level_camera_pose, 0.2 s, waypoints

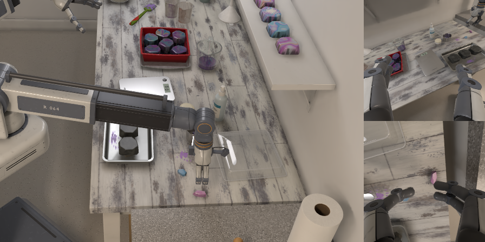R 162 1237 1105, 6 100 0, -3 0 -100, 34, tips 0 -27 130, 12 25 130, -12 25 131. L -275 991 1662, 85 50 -15, -28 20 -94, 126, tips 0 75 145, 12 -74 147, -12 -74 147. Camera 1308, 5 67 74, 100 -8 0
R541809526506600500497500400034t500500500i500500500m500500500 L431748665585550485472520406126t500500500i500500500m500500500

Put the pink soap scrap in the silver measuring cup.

R541812520502600500493500400034t500500499
